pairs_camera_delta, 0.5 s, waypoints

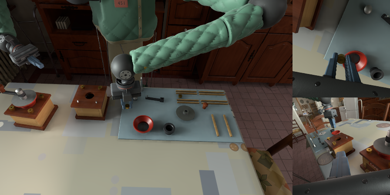R -495 -151 819, 83 54 -15, -52 63 -58, 0. L -81 34 751, -3 66 75, 98 -13 15, 18. Base. Camera 716, 3 -66 -75

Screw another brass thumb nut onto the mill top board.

R: position x=+0 y=+0 z=+1 rotation rx=-0.2 ry=+0.0 rz=+0.0 grip=+1 | L: position x=-106 y=-33 z=+0 rotation rx=+1.5 ry=-28.9 rz=-32.9 grip=-9 | base forward=+0 left=+0 turn_left=+0.0
